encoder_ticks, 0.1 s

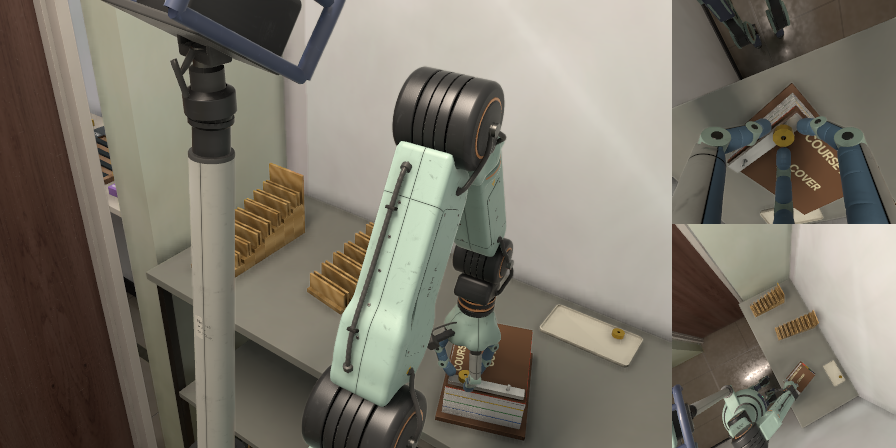R joints -4 13 135 -1 26 -34, 328 22 104, 0 0 -100, 78 62 0, 35, tips 0 -25 146, 22 12 146, -23 13 147. Torso joints 300. Base. Camera -500 -321 949, 68 51 -53, 61 -79 0
2007,2196,3581,2040,2344,1657,35,0,-25,146,22,12,146,-23,13,147,300,0,0,2048

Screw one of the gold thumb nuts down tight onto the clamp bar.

2008,2198,3578,2042,2345,1319,36,0,-26,146,22,12,147,-23,13,146,300,0,0,2048
